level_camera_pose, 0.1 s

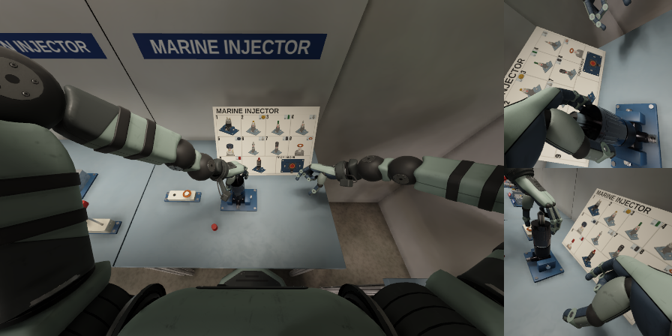R 181 519 298, -49 82 -28, -51 0 86, 36, tips 12 6 104, 13 72 106, 5 37 62, -8 34 55. L -53 529 313, -1 100 -1, -69 -1 -73, 63, tips 13 -1 105, 20 -77 105, 6 -76 105, -8 -34 55. Base. Head 0 54. Camera 677, 0 82 58, 100 0 0
R545630324451582472449500586036t500500500i500500500m500500500r500500500 L487632328499600499431499427063t500500500i500500500m500500500r500500500 B500500500 E500500

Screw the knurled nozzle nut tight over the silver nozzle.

Ri500501500 L487632329500600499469499405063i500499500
